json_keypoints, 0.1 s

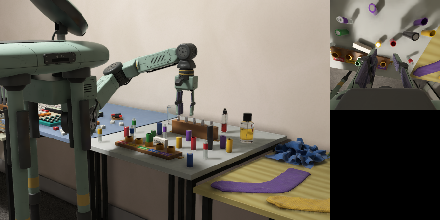R 603 -234 167, -1 0 -100, 14 -99 0, 41. Base. Camera -848 -1199 512, 79 58 -19, 59 -80 0
{"arm": {"points": [604.2, -233.9, 286.6, 598.5, -203.4, 166.7, 607.3, -264.2, 166.5]}, "base": [0.0, 0.0, 0.000]}

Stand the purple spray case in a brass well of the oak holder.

{"arm": {"points": [638.1, -274.7, 294.6, 636.0, -244.2, 174.6, 640.6, -305.5, 174.6]}, "base": [-0.2, 0.1, 0.000]}
